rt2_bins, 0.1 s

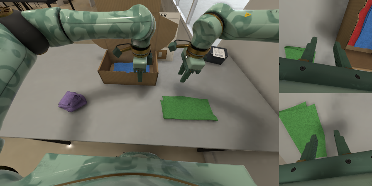R 494 -180 156, 4 1 -100, 100 0 4, 38. L 490 16 153, 2 0 -100, 100 -1 2, 38. Base. Head 3 56. Camera 173 4 476, 56 3 -83, 5 -100 0

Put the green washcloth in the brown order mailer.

0 115 115 123 128 127 128 167 115 115 123 127 127 128 166 128 128 128 128 128
